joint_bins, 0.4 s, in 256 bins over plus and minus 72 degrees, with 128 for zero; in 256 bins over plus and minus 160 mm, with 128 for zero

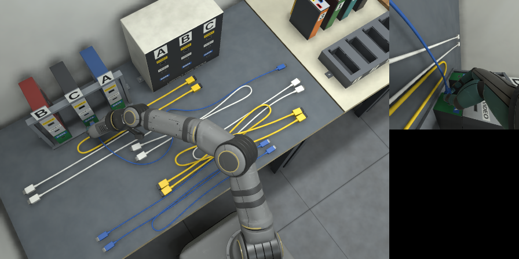R joints 23 52 52 78 7 23 -109, 647 199 45, 65 7 -76, -1 100 9, 2, tips 18 30 104, 14 51 106, 6 38 52. Torso joints 444. Base. Camera 87 182 1127, 32 -21 -92, -56 -83 0

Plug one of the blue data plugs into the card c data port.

128 127 128 127 128 129 129 0 128 128 128 128 128 128 128 128 128 128 128 128 128
